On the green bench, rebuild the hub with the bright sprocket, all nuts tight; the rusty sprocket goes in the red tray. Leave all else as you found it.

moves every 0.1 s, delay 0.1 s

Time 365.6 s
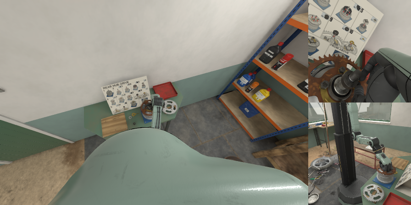C558 R502711377500600500492500600004t522540629i524573631m508552589r486548579e502662262 E486558

R500500500500497500500t500499500i501495500
R500500501500493500500i500495500
R500501501500487500500t500502499i500498499
R500501500500479500500t501506498i501496497m500500497r500500497
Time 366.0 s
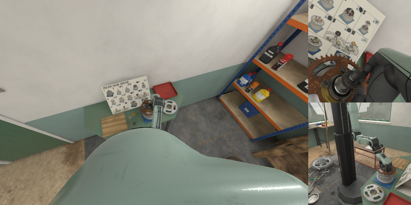C558 R502711378500600501483500599001t522540629i524567631m508552589r486548579e503662264 E486558

R499500500500473500500t501509496i501494495m500500496r500500496
R499500501500470500500t501509496i502492495
R499500501499468500500t501509496i502491495m500500496r500500497
R499500501499466500500m500500496r500500497
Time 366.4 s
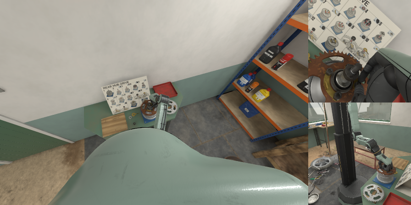C558 R502711378501600501445500583000t522541629i525569631m508552585r486548575e507660273 E486558

R498500501500464501500m500500496r500500497
R498500500500461501500m500500496r500501497
R498500500500463500500m500500496r500501497
R499500500500478500500
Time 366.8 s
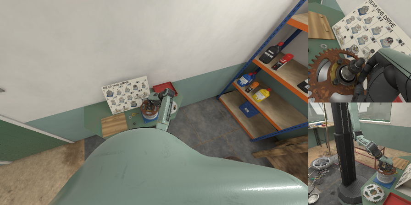C558 R501711378500600501409500541000t522541629i525569631m508552580r486549571e511653288 E486558

R500500500500493500500m500501497r500501497
hold
hold
R500499500t501507497i501493497m500501500r500501499
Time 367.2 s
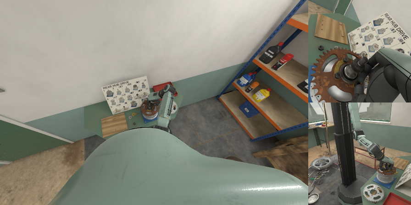C558 R501711378500600501404500529000t522541629i525568631m508553576r486550568e512652290 E486558

R500498500500503500500t500502499i500498499m500500501r500500501
R501497500500518500500t500499500i500501500
R501496500500534500500
R501498498500538500500t500498500i500502500
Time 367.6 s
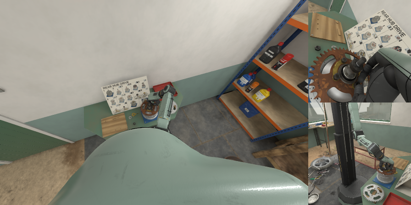C558 R501711378500600500411500546001t522541629i525569631m508553577r486550569e510656282 E486558

R501499498500537500500t500497500i499504500m500499502r500499502
R501501499500536500500t500498500i499504500m500499507r500498506
R501502500501534499500t500499500m500500507r500499507
R501502500501531499500t500501500m500500508r500499507
